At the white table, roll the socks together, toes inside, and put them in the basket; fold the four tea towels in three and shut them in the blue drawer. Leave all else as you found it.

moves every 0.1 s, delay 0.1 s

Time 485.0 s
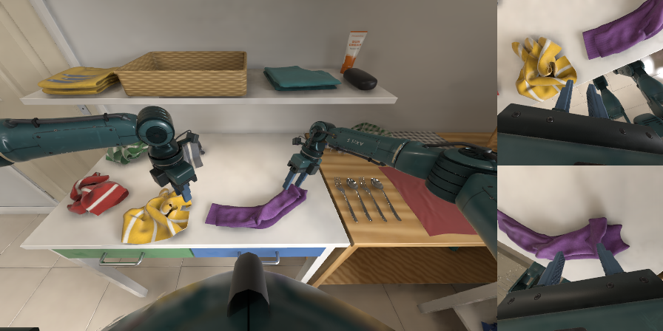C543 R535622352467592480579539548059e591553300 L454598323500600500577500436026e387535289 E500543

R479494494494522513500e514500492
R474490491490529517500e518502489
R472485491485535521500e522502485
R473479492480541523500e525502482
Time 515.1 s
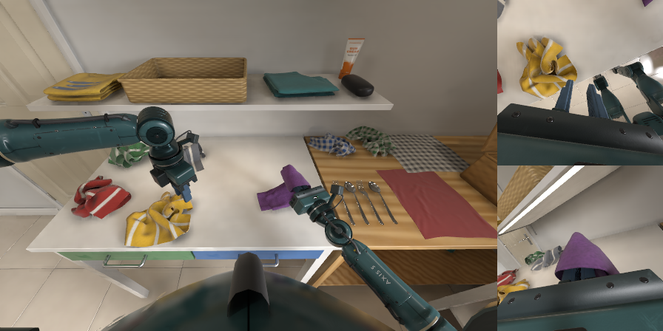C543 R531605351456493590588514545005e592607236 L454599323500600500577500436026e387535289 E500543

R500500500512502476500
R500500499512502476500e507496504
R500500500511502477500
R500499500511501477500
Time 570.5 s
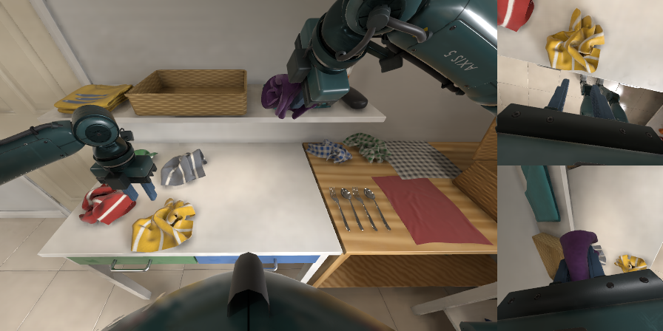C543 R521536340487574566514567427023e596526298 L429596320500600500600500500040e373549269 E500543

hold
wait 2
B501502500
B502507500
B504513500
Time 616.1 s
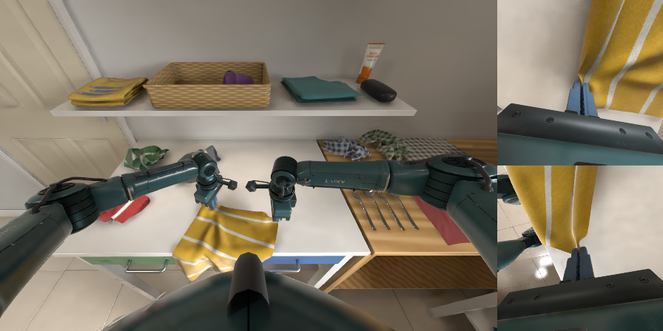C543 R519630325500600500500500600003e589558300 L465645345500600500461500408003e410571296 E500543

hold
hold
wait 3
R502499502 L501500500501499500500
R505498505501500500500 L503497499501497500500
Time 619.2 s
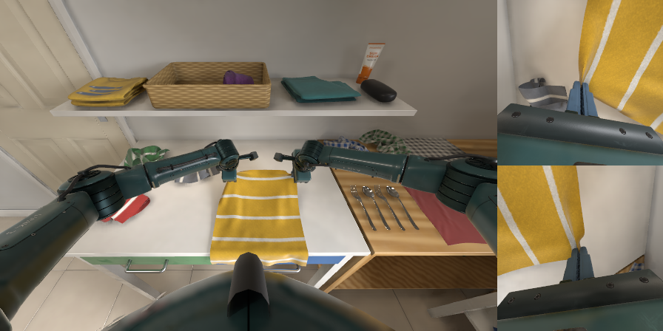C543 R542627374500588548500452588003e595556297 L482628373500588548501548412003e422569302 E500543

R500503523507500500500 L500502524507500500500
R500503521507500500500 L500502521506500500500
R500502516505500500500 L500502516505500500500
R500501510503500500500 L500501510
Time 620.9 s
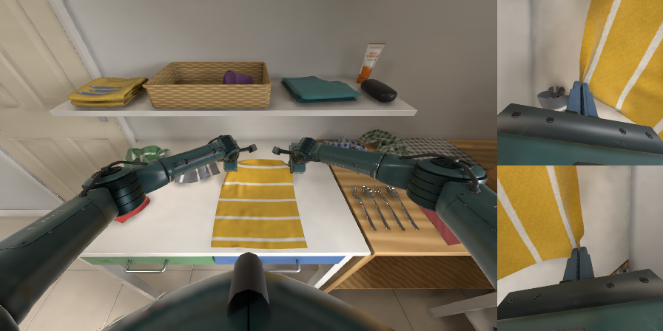C543 R542628390500582558499442582003e585560301 L482628390500582557501557418003e432568304 E500543

R500491482e515490496 L500491482
R500493479e517493493 L500494479
R500495478e516496492 L500496478
R500496477 L500497477
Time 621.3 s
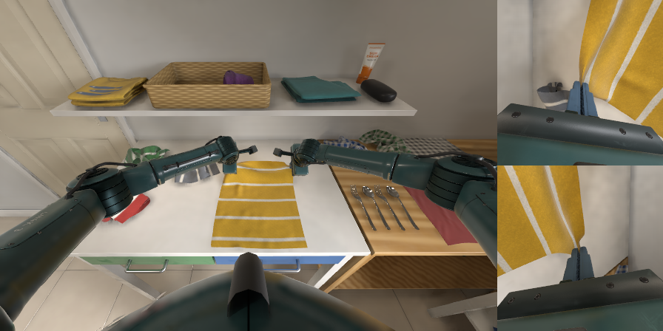C543 R542625382500581558499442581003e591557299 L482625382500582558501558418003e426568303 E500543

R500497477 L500497477
R500501478 L500501478
R500505478 L500505478e489502496
R500507478 L500508478
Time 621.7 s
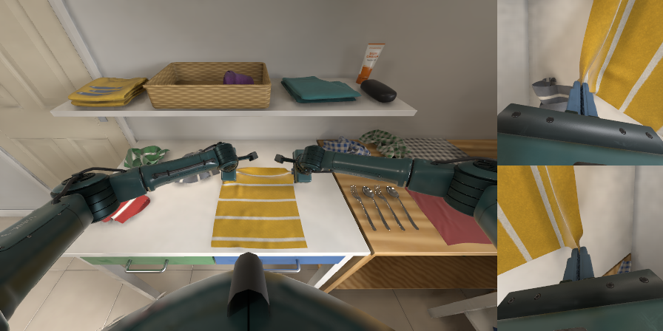C543 R542624373500581558499442581003e597556296 L482624373500582558501557418003e420569301 E500543

R500508479 L500508479
R500510480 L500510480
R500511481 L500511481
R500514482 L500514483
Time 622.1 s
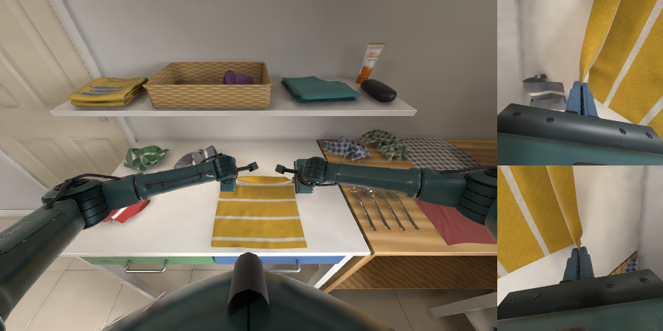C543 R542628364500582558499442582003e601558292 L482628364500582557501557418003e416571298 E500543

R500516484 L500516485
R500517485 L500517486
R500516487 L500516487
R500512490 L500512489
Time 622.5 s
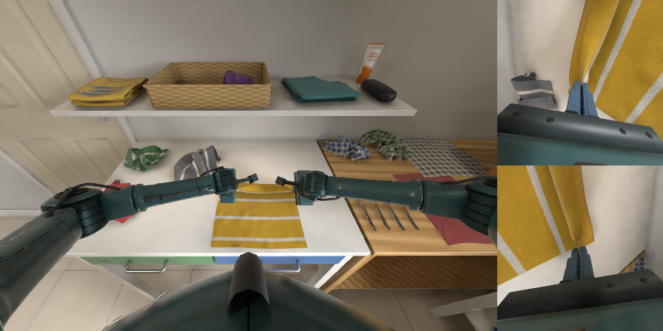C543 R542634357500582558499442582003e603562290 L482634357500582557501557418003e414575296 E500543

R500507494 L500508493
R500503497
hold
hold
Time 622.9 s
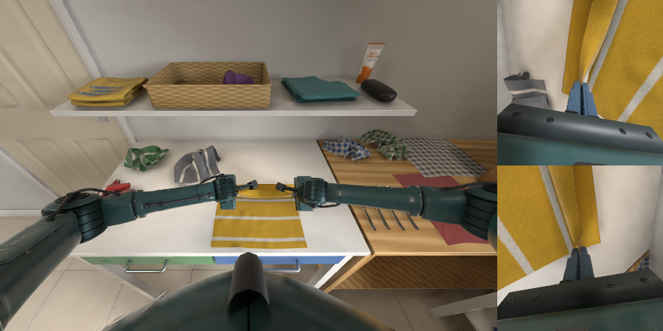C543 R542637355500582558499442582003e603563289 L482637355500582557501557418003e414577294 E500543

R500500500
hold
R500501499 L500501499501501501500
R500502497501500500500 L501502497
R500504495502500500500 L501504494503500500500
R500505493503500500500 L501504493504500500500
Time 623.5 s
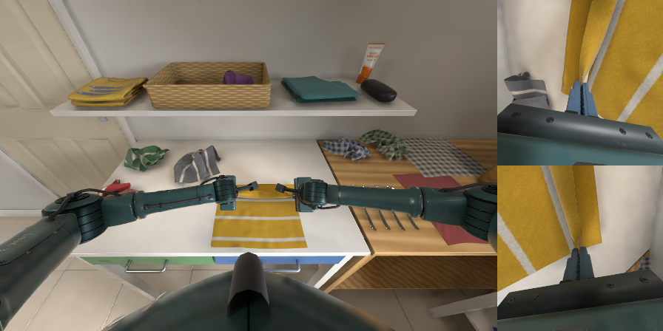C543 R542638354500581558499442581003e603564288 L482638354500581558500558419003e414577294 E500543

R500504494503500500500 L500504494
R500503496 L499503496502500501500
hold
L500501499
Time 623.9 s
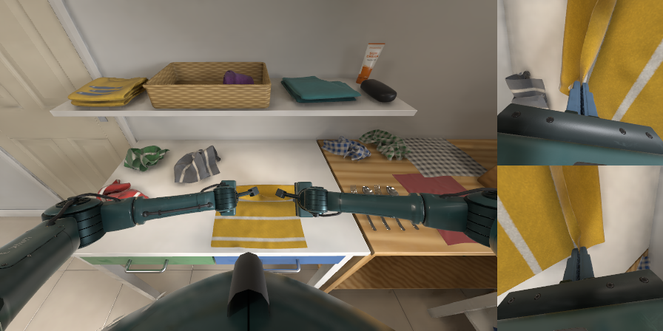C543 R542639352500579561499439579003e604566287 L482639352500579561500561421003e413579293 E500543

hold
hold
hold
R500500500501500500510 L500500500500500500510
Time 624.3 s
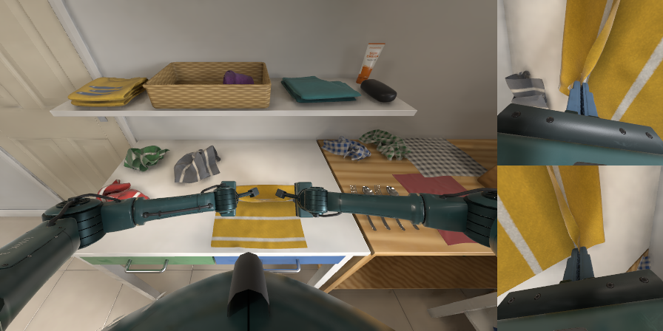C543 R542639352500579561499439579003e604566287 L482639352499579562500562421003e413579293 E500543

R500500500501500500507 L500500500500500500507
hold
hold
hold
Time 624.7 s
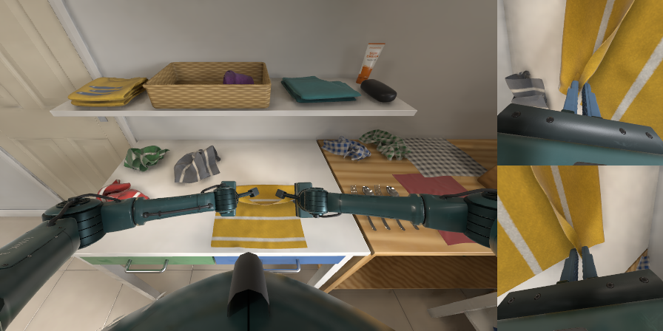C543 R542639352500579562499438579009e604566287 L482639352499579562500562421009e413579293 E500543

hold
R500500499499500500509 L500500500500500500509
hold
hold
hold
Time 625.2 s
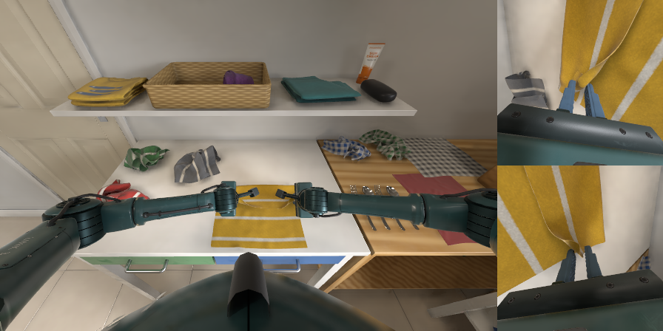C543 R542639352500579561499439579018e604566287 L482639352499579562500562421018e413579293 E500543

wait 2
R500497498 L500497497499500500500
R500494494499501500504e503493501 L499494494498500500504
R500489489497501500500 L499488489496500500500
R499485485494500500505 L498485484494500500503
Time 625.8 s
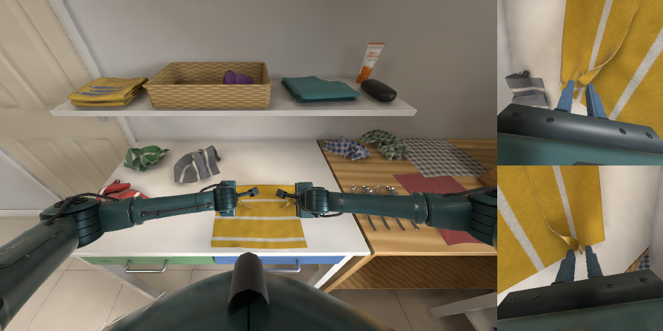C543 R542638350500580560500440580022e605565287 L482637350499580560500560420022e412579293 E500543

R500484481492500501500 L498484480492500499500
R500485478491500501500 L496486478491500499500
R499488476489500500500 L494489476489500500500e491490501
R499491475487500500504 L493491475487500500503
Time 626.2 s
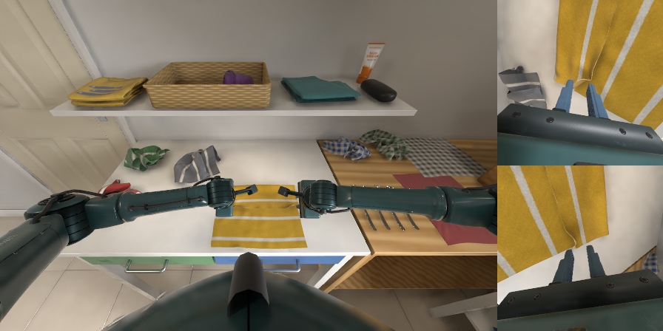C543 R542631342499586551500449586025e608560286 L481631341500586550500550414025e409576292 E500543

R499492475486500500500 L492492474486500500500
R499493474486500500500 L493493474486500500500
R498492474486500500500 L492493474486500500500
R499494475486500500500 L493494475486500500500
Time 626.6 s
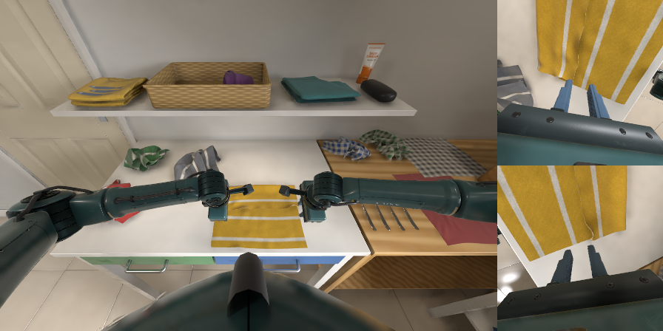C543 R542628331499595533500467595029e609556286 L477628331501595532500532405028e405573292 E500543

R499501476487500500500 L492501476487500501500
R499509478489500500500 L492509478489500501500
R498515479490500500500 L492515479490500500500
R498517480490500500500 L492517479490500500500
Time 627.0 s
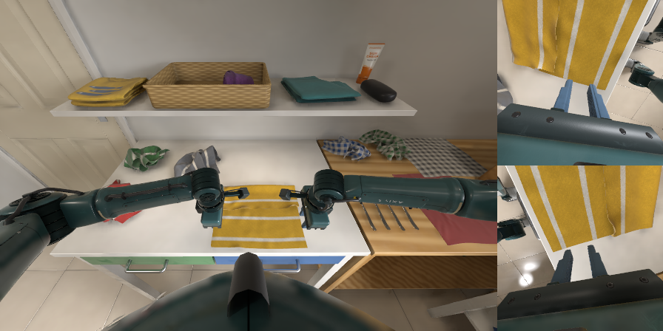C543 R541629321499599516500484599029e610555285 L474629321500599516500516401028e402572291 E500543

R498517480491500500500 L492517480491500500500
R499515482492500500500 L493515482492500500500
R499512486494500500500 L495512486493499500500
R499508491496500500500 L496508492496499500500
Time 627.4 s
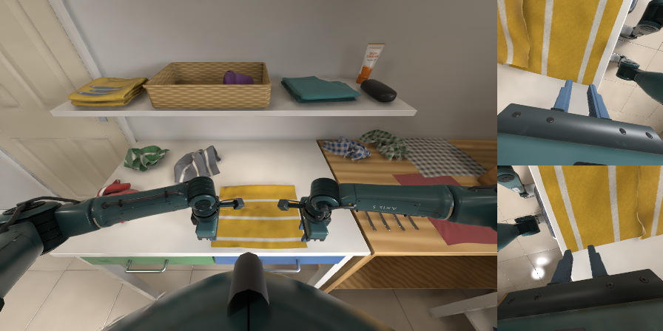C543 R541636313499600503500497600029e609559286 L471636313500600503500503400028e400575287 E500543

L498504496498500500500
R500501498
hold
hold
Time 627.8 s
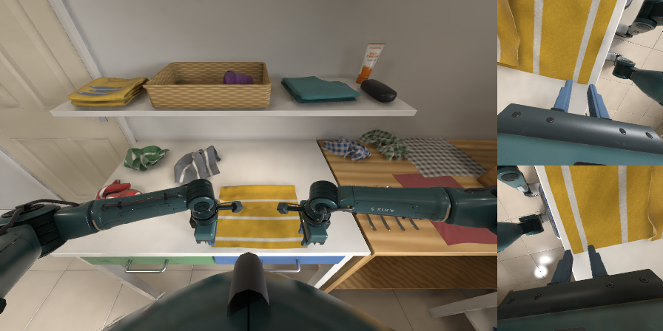C543 R541637312499600501500499600029e608560286 L470637311500600500500500400028e399576286 E500543

R501502500 L501501500
R502503499 L501503500
R503506498499500499500 L502507499
R503509497 L503509498
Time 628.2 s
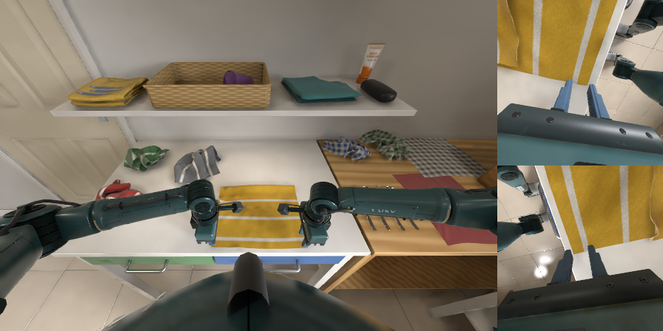C543 R541638311499600501500499600029e608560285 L470638311500600500500500400028e399576286 E500543

R504510496 L503510497
R504509496 L503510498
R503507497 L503508498
R502505498 L502505499
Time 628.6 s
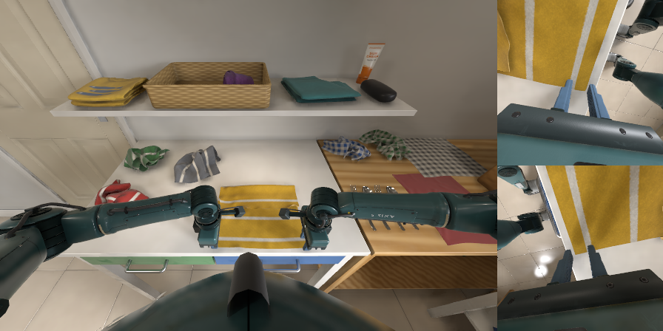C543 R543642310500600500500500600029e609561284 L472642310500600500500500400028e401578286 E500543

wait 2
R500500500
L500500500
hold
R500501500 L500501500
R500502500 L500502500
R500503500 L500503500
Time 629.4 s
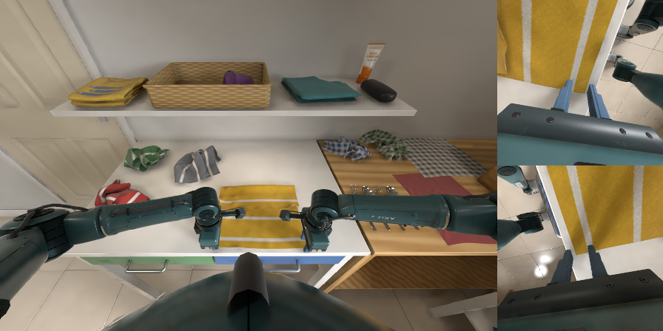C543 R543643309500600500500500600029e609562284 L472643310500600500500500400028e401579286 E500543

R500503500 L500503500
R500503500 L500503500
R500503500500500500496 L500502500500500500496
L500502500
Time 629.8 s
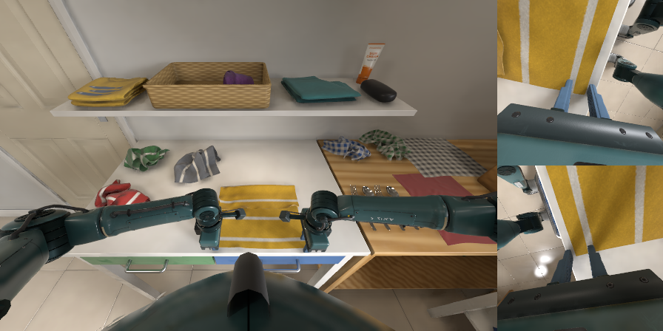C543 R543644309500600500500500600028e609562284 L472644310500600500500500400028e401579286 E500543

R500503499 L500503500
R500503499499500500497 L500503500
L500504500
L500503500
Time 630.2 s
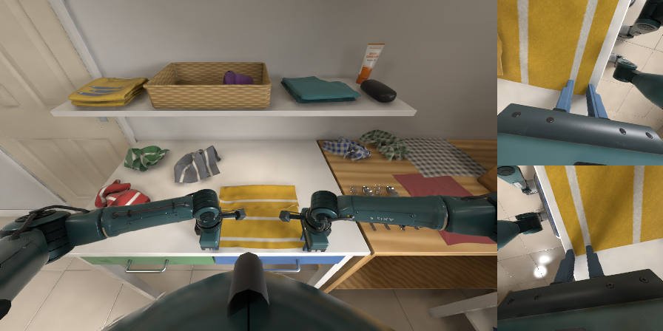C543 R543644310500600500500500600022e609562284 L472645310500600500500500400024e402579286 E500543

R500503499499500500495 L500503500500500500491
hold
L500502500
hold
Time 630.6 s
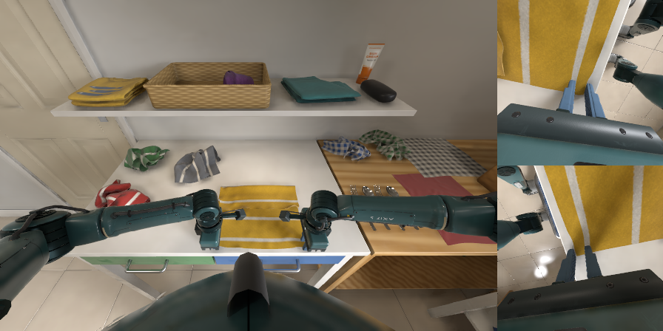C543 R543644310500600500500500600018e609562284 L472645310500600500500500400016e402579286 E500543

R501502499499500499492 L500502500500500500495
hold
R500503500500500500496 L499502500499500500496
hold
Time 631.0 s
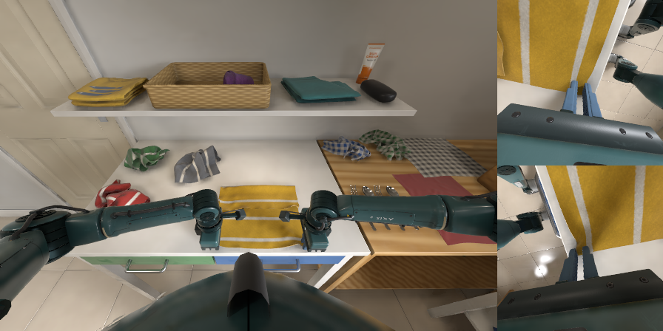C543 R543644310501600500500500600011e608562284 L472645310500600501500501400011e402579286 E500543

L499503500500500500495
R501502500
hold
R500503500500500500495 L500502500
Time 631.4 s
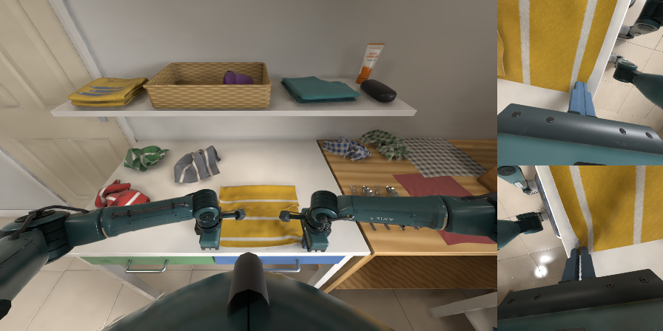C543 R543644310500600500500500600005e609562284 L472645310500600501500501400000e401579286 E500543

hold
hold
L499503500
R500502499
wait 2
R500500500 L499501500
R500498500 L500499500
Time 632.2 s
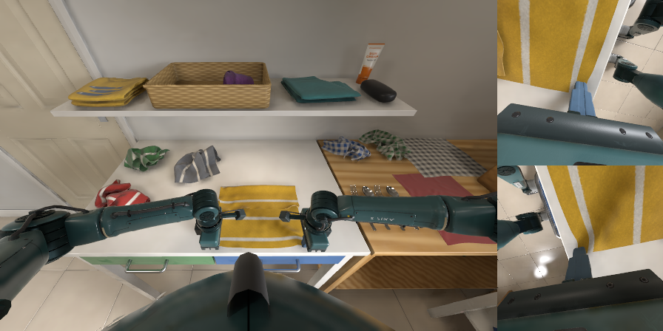C543 R543644310500600500500500600000e609562284 L472645310500600500500500400000e401579286 E500543

R500494501 L500495501
R500491503500500500516 L500491502500500500516
R500493505 L500492504
R500497506499500500530 L500497506500500500530
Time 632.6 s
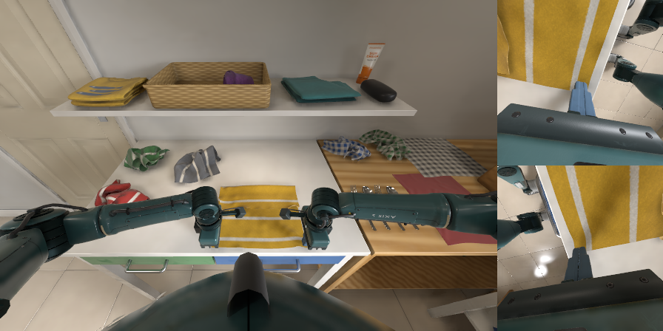C543 R543641310500600500500500600004e609561284 L472642311500600500500500400002e401579286 E500543

R500500507 L500500507
R500500508500500500526 L500500507500499500528
R500500508 L500500506
R500500507500500500513 L500500506500500500514
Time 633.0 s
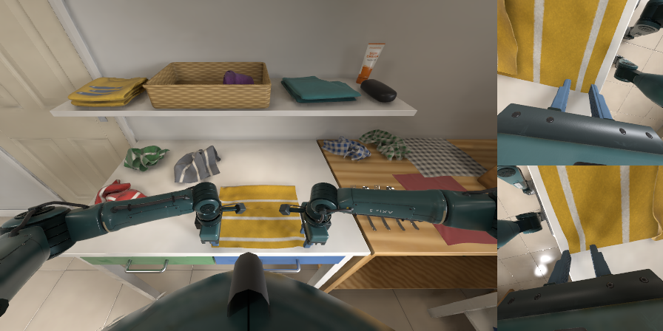C543 R543641313500600500500500600040e608561285 L472642313500600500501500400038e402578287 E500543

R500500505 L500500505
R500500503 L500500504
R500500502
hold
